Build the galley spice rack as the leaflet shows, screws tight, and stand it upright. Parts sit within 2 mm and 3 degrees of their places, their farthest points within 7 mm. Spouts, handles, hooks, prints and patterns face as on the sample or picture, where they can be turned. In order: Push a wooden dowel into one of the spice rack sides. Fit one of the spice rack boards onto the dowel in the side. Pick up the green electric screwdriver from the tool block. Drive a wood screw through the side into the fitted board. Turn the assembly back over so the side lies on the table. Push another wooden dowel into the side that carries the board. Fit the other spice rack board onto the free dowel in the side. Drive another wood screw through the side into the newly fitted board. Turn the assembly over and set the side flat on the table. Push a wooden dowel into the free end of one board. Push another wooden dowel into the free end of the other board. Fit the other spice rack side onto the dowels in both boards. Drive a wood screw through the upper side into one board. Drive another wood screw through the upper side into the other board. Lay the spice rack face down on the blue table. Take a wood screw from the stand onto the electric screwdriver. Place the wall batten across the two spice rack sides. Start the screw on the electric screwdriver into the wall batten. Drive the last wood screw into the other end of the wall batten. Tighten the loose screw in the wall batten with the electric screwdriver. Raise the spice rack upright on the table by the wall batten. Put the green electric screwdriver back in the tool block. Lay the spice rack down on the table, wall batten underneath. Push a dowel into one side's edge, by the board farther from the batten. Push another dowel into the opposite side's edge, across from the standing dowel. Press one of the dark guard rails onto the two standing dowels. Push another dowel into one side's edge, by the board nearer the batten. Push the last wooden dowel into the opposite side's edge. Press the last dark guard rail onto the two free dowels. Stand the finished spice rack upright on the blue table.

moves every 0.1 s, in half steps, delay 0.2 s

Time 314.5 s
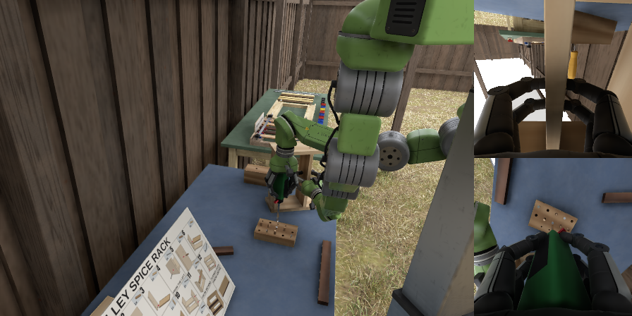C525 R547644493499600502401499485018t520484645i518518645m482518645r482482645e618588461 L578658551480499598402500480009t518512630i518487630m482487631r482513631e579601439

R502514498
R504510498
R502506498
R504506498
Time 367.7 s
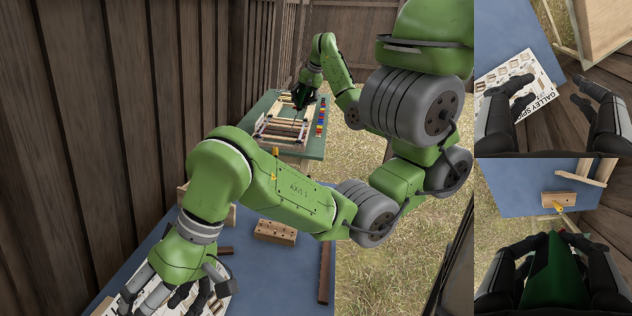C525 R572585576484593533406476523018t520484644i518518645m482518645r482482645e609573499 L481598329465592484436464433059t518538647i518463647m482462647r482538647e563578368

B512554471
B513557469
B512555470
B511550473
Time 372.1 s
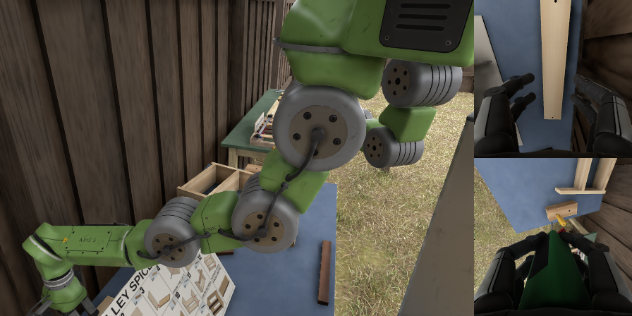C525 R567585552490593535411476538018t520484644i518518645m482518645r482482645e591573471 L411674380500600500406500533059t518538647i518462647m482462647r482538647e483587364

L502526498
L500538498
L500540500
L502538500
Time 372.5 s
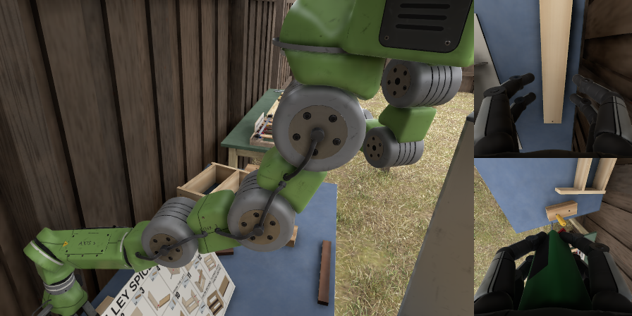C525 R567585552490593535411476538018t520484644i518518645m482518645r482482645e591573471 L411678380500600500406500533059t518538647i518462647m482462647r482538647e482588364

L502532500
Re498496502 L502526498500500502500e490508503
L502518498
L504510498
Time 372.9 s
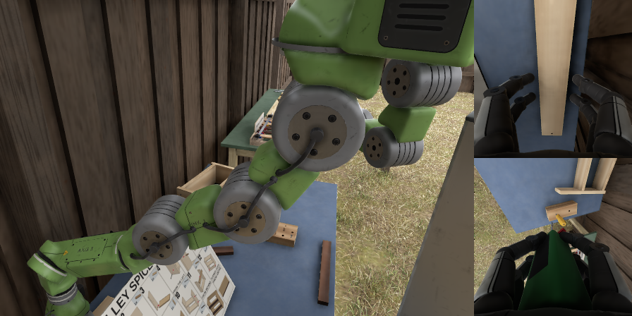C525 R566585552490593535411476538018t520484644i518518645m482518645r482482645e591573471 L411686380500600500406500533059t518538647i518462647m482462647r482538647e478587365

hold
hold
hold
hold
hold
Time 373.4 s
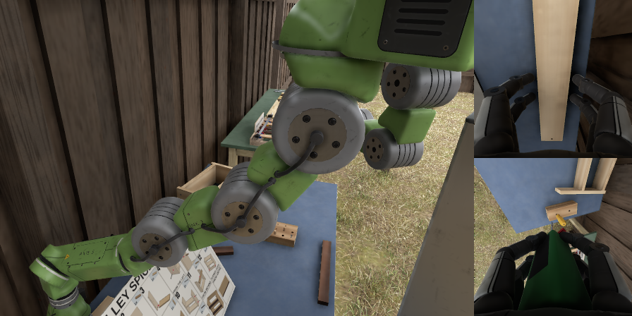C525 R567585552490593535411476538018t520484644i518518645m482518645r482482645e591573471 L411688380500600500406500533059t518538647i518462647m482462647r482538647e477588365

L502498500
hold
L502498500
hold
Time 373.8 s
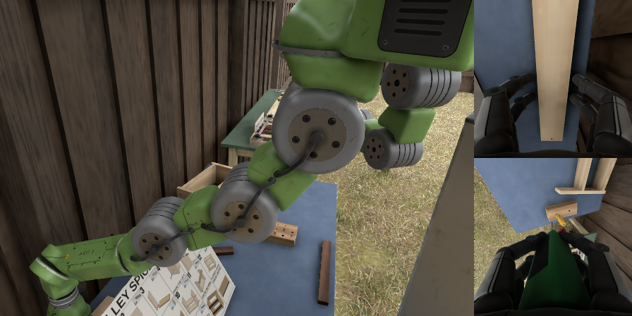C525 R566585552490593535411476538018t520484644i518518645m482518645r482482645e591573471 L411688380500600500406500533059t518538647i518462647m482462647r482538647e477588365

hold
Lt500494500i500506500m500506500r500494500
Lt500489500i500511500m500511500r500489500
Rt499529483i500458473r500540476 Lt500488500i500512500m500512500r500488500
L504500498t500497499i500505499m500505499r500495499
Lt500491497i500515496m500515496r500486496
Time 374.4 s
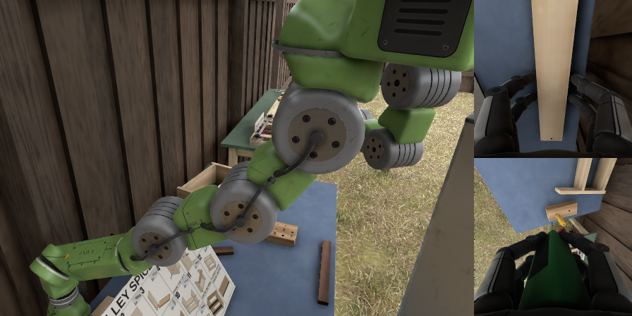C525 R566585552490593535411476538018t520484644i518518645m482518645r482482645e591573471 L411688380500600500406500533055t518535647i518465647m482465647r482536647e477588365

Lt500483494i500526491m500526491r500475492
Lt500479494i500529490m500529490r500471490
Lt500480494
hold
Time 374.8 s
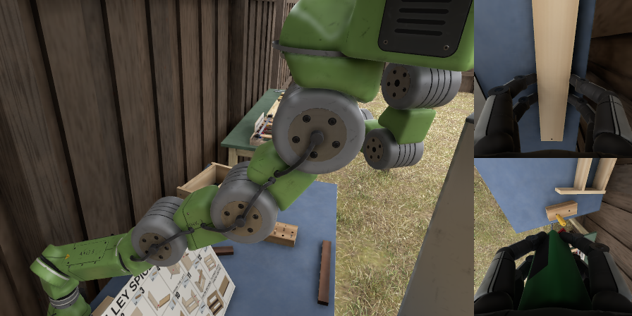C525 R567585552490593535411476538018t520484644i518518645m482518645r482482645e591573471 L411689380500600500406500533045t518531646i518470646m482470647r482531646e477588365

Lm500528490
L502494498
L502480498
L502462498
L506448498500496504500
L511438491501494508500
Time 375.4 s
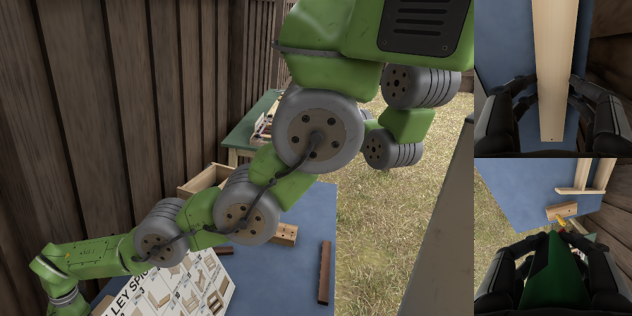C525 R566585552490593535411476538018t520484644i518518645m482518645r482482645e591573471 L411686380500600500406500533044t518530646i518470646m482470646r482530646e478589365

L514424477501490514500e571528481
L515408461500486520500
L512400447500484522500
L503396440502484520500
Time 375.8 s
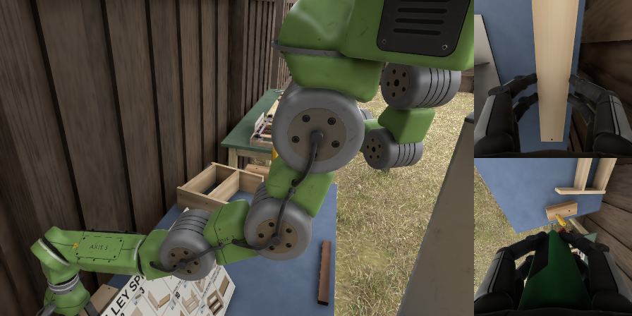C525 R566585552490593535411476538018t520484644i518518645m482518645r482482645e591573471 L412675378494600500405494529044t518530646i518470646m482470646r482530646e489593362

L497394436501486518500
L493394434501488518500
L493396434501490518500
L495396434499490518500
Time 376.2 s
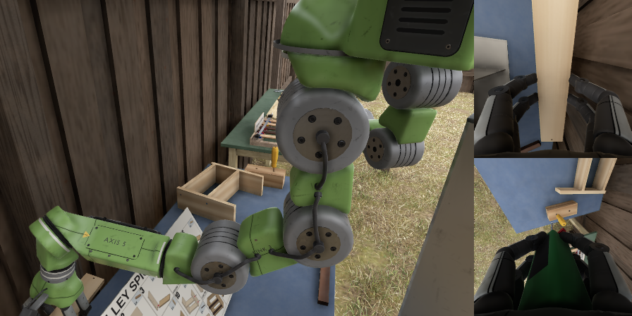C525 R567585552490593535411476538018t520484644i518518645m482518645r482482645e591573471 L413650365477597499404477518044t518530646i518470646m482470646r482530646e503594357

L497396434500488520500
L497396436500488520500
L499396438500488520500
L499398438500488520500
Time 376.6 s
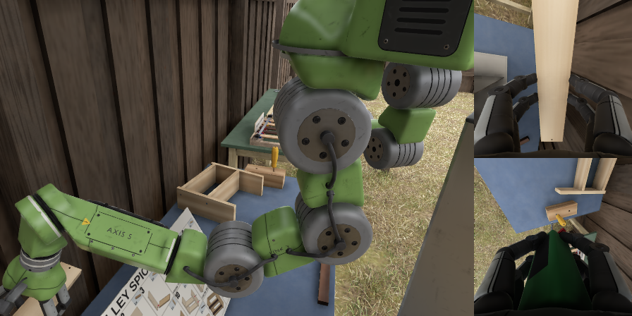C525 R566585552490593535411476538018t520484644i518518645m482518645r482482645e591573471 L411628351463593498407463510044t518530646i518470646m482470646r482530646e508592353

L502408444500490520500
L504418452499492518500
L507430459499492516500
L508440467499492516500
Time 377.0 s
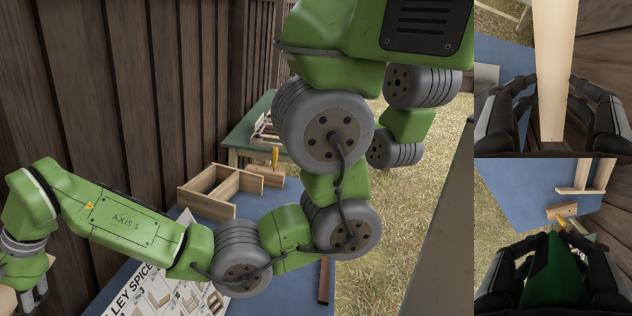C525 R566585552490593535411476538018t520484644i518518645m482518645r482482645e591573471 L410608339450586494413450503044t518530646i518470646m482470646r482530646e510589350

L508454475497494514500
L509468481497496510500
L505482490
L502492496500498502500
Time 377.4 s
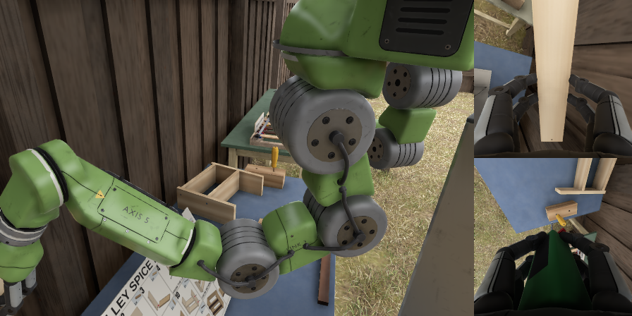C525 R566585552490593535411476538018t520484644i518518645m482518645r482482645e591573471 L412597333441581491419441500044t518530646i518470646m482470646r482530646e512588349

hold
hold
hold
hold
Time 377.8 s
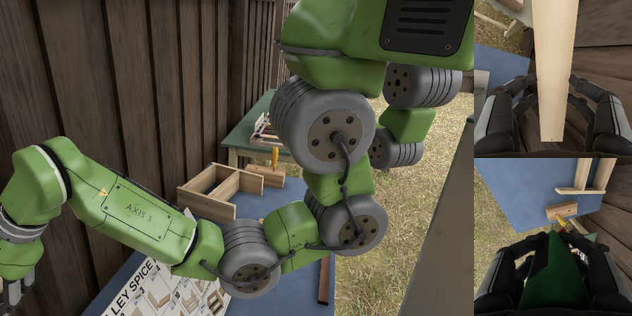C525 R566585552490593535411476538018t520484644i518518645m482518645r482482645e590573471 L412595332440580490420440499044t518530646i518470646m482470646r482530646e513588349

L504500498
hold
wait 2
B501497497
B502489490
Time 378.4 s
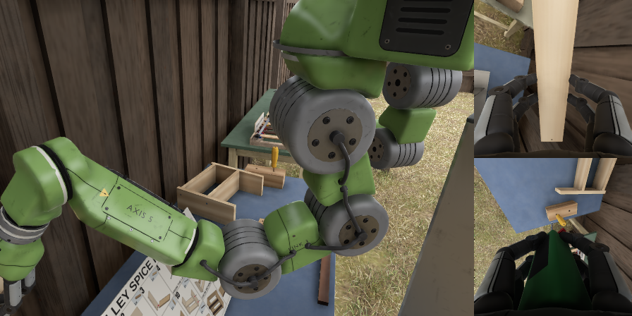C525 R567585552490593535411476538018t520484644i518518645m482518645r482482645e591573471 L412595332440580490420440499044t518530646i518470646m482470646r482530646e513588349

B504477479
B505465467
B506455457
B507447450
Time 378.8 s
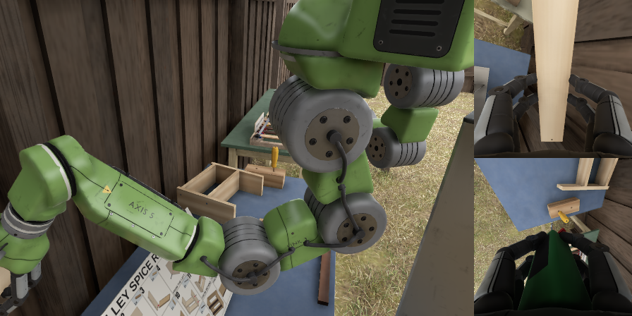C525 R573584554492593536412476541018t520484644i518518645m482518645r482482645e596573474 L412596339441580492420440501044t518530646i518470646m482470646r482530646e515588355

B508442446
B508440444
B507442445
B506447449
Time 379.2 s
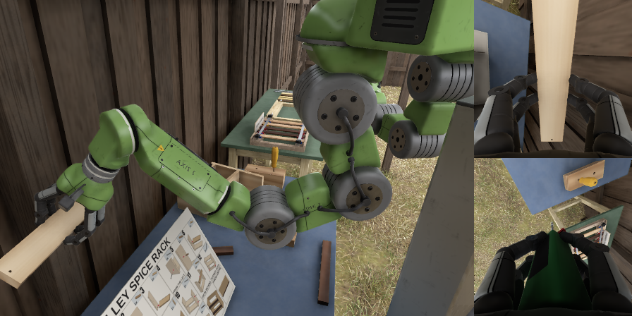C525 R607585571496593536418476551018t520484644i518518645m482518645r482482645e623573489 L422595377440580499421440511044t518530646i518470646m482470646r482530646e526588382

B506453455
B506461463
B504472473
B502485485
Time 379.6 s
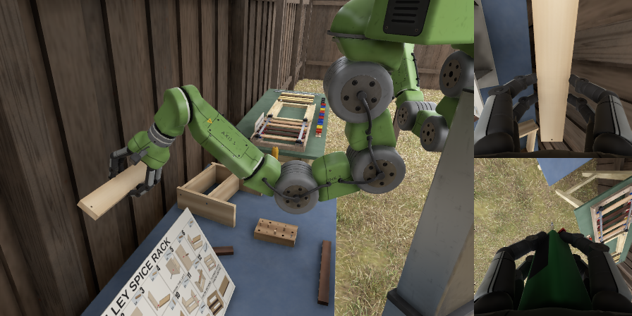C525 R658585584501593537428476565018t520484644i518518645m482518645r482482645e655573499 L442595424440579509424440525044t518530646i518470646m482470646r482530646e543588408

hold
hold
hold
hold
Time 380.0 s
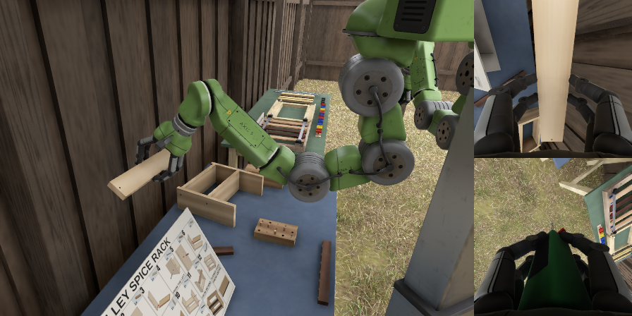C525 R675585587503593536431476568018t520484644i518518645m482518645r482482645e666573501 L450595439440579512425440529044t518530646i518470646m482470646r482530646e549588417

hold
hold
hold
hold
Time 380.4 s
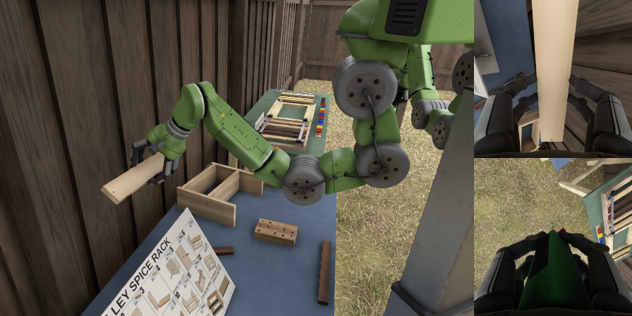C525 R672584585504593537431476568018t520484644i518518645m482518645r482482645e666573501 L448596437441580512425440528044t518530646i518470646m482470646r482530646e549588416

hold
hold
L501508514500502494500
L509514535499502486500
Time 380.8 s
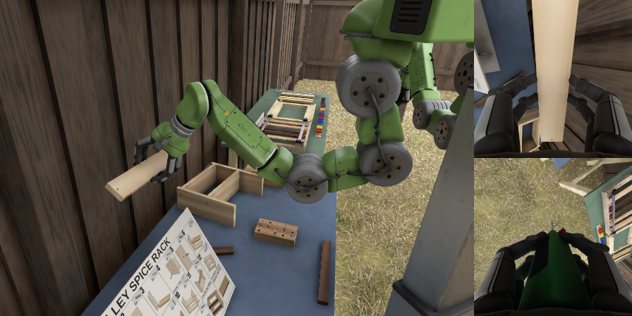C525 R674585586503593536431476568018t520484644i518518645m482518645r482482645e666573501 L449595438441580512425440528044t518530646i518470646m482470646r482530646e549588416

L518520555497504482500
L525528568496504480500
L534536582496504478500
L543542589496504478500
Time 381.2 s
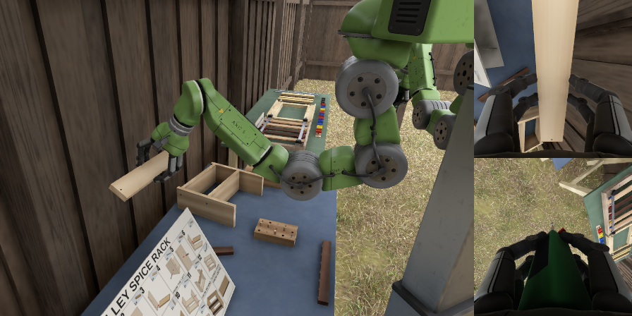C525 R673585586504593537431476568018t520484644i518518645m482518645r482482645e666573501 L450598443446583512422445530044t518530646i518470646m482470646r482530646e547586419

L551546590496504480500
L557550590496504480500
L561550590497504482500
L561548590497504486500
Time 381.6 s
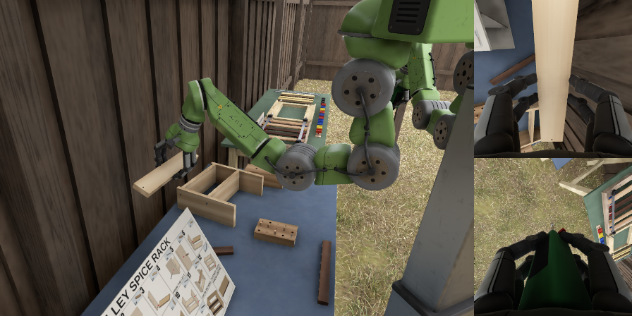C525 R673585586504593537431476568018t520484644i518518645m482518645r482482645e666573501 L460608463461592510415460534044t518530646i518470646m482470646r482530646e546584425

L563548587497504488500
L565550585497504488500
L565550585497504486500
L565550585499504488500
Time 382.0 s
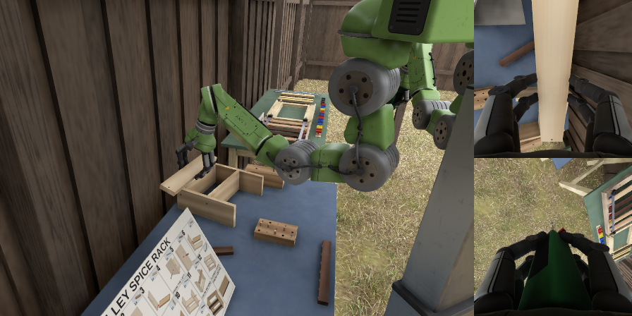C525 R673585586504593537431476568018t520484644i518518645m482518645r482482645e666573501 L473619483472596508412471537044t518530646i518470646m482470646r482530646e547584431

L567550585499504488500
L567550583499504488500
L567550583497504488500
L569550583497504488500
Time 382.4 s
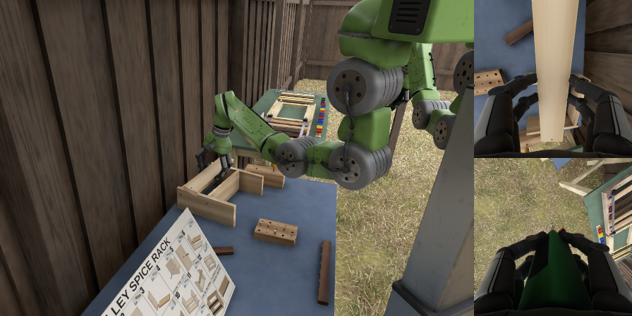C525 R673585586504593537431476568018t520484644i518518645m482518645r482482645e666573501 L485629499479598506411479540044t518530646i518470646m482470646r482530646e548584439

L566550581499504488500
L564550579499504488500
L560548572499504488500
L551544562499504490500
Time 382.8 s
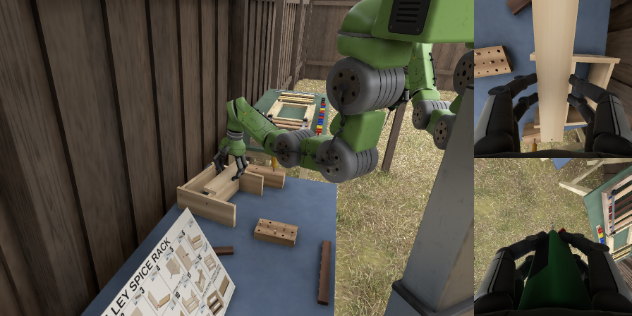C525 R673585586504593537431476568018t520484644i518518645m482518645r482482645e666573501 L502641519489599503410489543044t518530646i518470646m482470646r482530646e548582451

L540542547499502490500
L529540534499502490500
L515536517
L504528504502502496500
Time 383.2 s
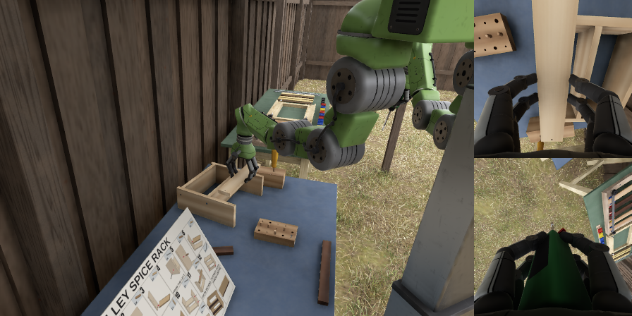C525 R673585586504593537431476568018t520484644i518518645m482518645r482482645e666573501 L513652533497600501411497545044t518530646i518470646m482470646r482530646e547580463

L500516496
L498504496502500500500
hold
hold
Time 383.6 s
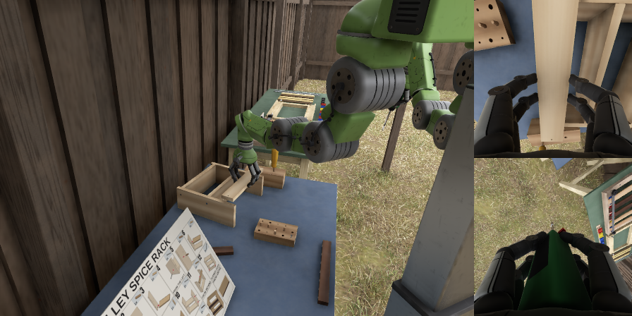C525 R673585586504593537431476568018t520484644i518518645m482518645r482482645e666573501 L515658536500600500411500546044t518530646i518470646m482470646r482530646e546579466

hold
hold
L500494496
L500492496
L500492496
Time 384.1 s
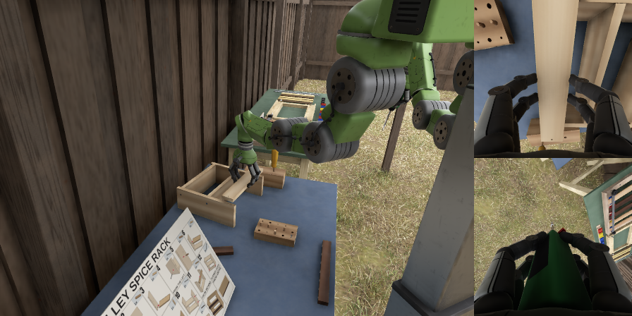C525 R673585586504593537431476568018t520484644i518518645m482518645r482482645e666573501 L515659536500600501411500546044t518530646i518470646m482470646r482530646e546580466

hold
hold
hold
L500508498
L500518500498500500500
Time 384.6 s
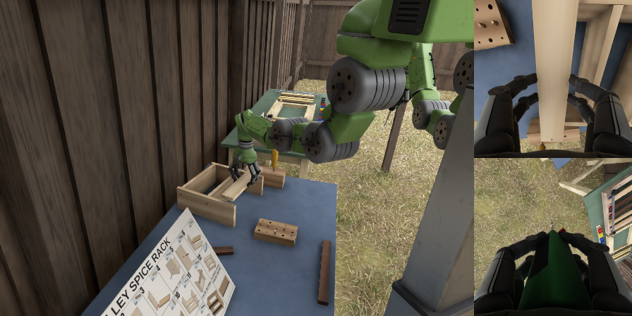C525 R673585586504593537431476568018t520484644i518518645m482518645r482482645e666573501 L515658536500600501411500546044t518530646i518470646m482470646r482530646e546579466

L500522500
L500518500
L502516498
L502510496
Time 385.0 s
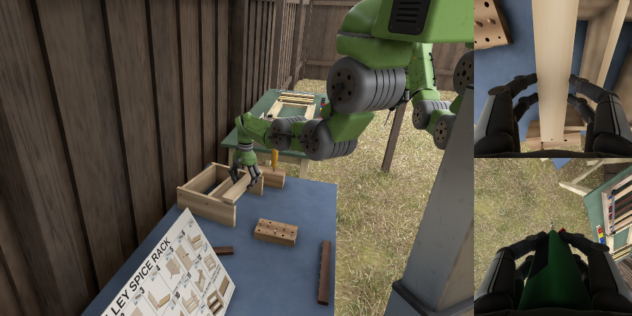C525 R673585586504593537431476568018t520484644i518518645m482518645r482482645e666573501 L515661537500600500411500546044t518530646i518470646m482470646r482530646e546579468

L500502496
hold
L500500496
hold
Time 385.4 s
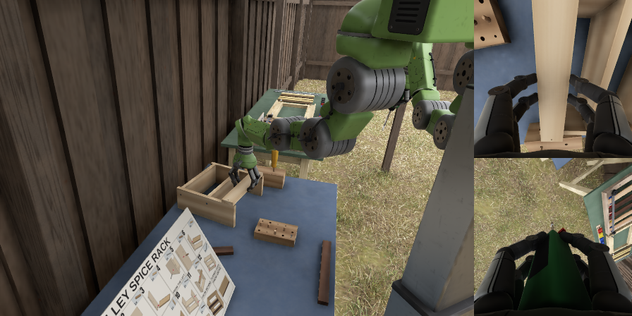C525 R673585586504593537431476568018t520484644i518518645m482518645r482482645e666573501 L515664537500600500411500546044t518530646i518470646m482470646r482530646e546580468

Lt500485496i500522494m500521494r500479494
Lt500495499i500508499m500507499r500492499
Lt500501500i500499500m500499500r500501500
Lt500501500i500499500m500499500r500501500
Lt500502500i500498500m500499500r500502500
L500498496t500502500i500498500m500498500r500502500
Lt500506500i500494500m500494500r500505500
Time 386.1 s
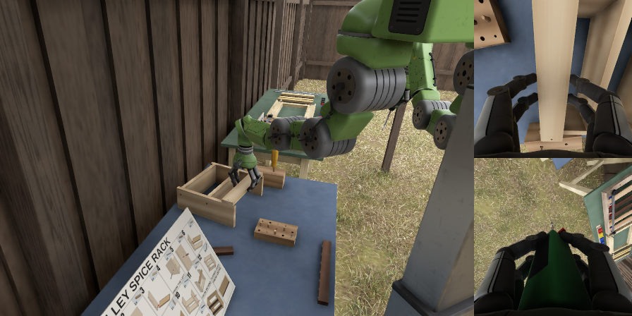C525 R673585586504593537431476568018t520484644i518518645m482518645r482482645e666573501 L515664537500600500411500546048t518532646i518468647m482468646r482532646e546579469

Lt500507500i500493500m500492500r500507500
hold
hold
L500480496m500499500
